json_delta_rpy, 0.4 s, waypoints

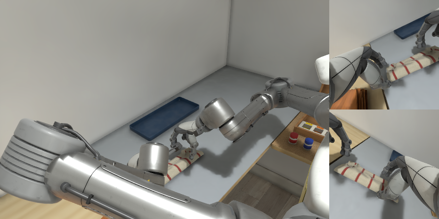R 554 -126 76, 2 13 -99, 100 -10 1, 56, tips 13 15 134, 25 87 136, 7 87 135, -11 44 71. L 568 36 73, -2 -26 -97, -100 9 0, 50, tips 13 -18 134, 26 -83 135, 7 -83 135, -11 -44 71. Base. Camera 91 482 747, 56 -63 -54, -76 -64 -5

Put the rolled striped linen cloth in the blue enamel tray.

{"right": {"position": {"x": 4.3, "y": 5.9, "z": -23.9}, "rotation": {"roll": -0.1, "pitch": 0.1, "yaw": -0.4}, "thumb": {"thumb_x": 0.2, "thumb_y": 0.0, "thumb_z": 0.6}, "index": {"index_x": -0.1, "index_y": 0.5, "index_z": -0.2}, "middle": {"middle_x": -0.3, "middle_y": -0.7, "middle_z": 0.1}, "ring": {"ring_x": 0.0, "ring_y": 0.0, "ring_z": -0.2}}, "left": {"position": {"x": 3.8, "y": -12.8, "z": -54.4}, "rotation": {"roll": -0.4, "pitch": 0.1, "yaw": -0.4}, "thumb": {"thumb_x": 0.0, "thumb_y": 0.4, "thumb_z": 0.0}, "index": {"index_x": 0.2, "index_y": -0.6, "index_z": 0.0}, "middle": {"middle_x": 0.1, "middle_y": -0.1, "middle_z": 0.3}, "ring": {"ring_x": -0.1, "ring_y": -0.2, "ring_z": 0.0}}}
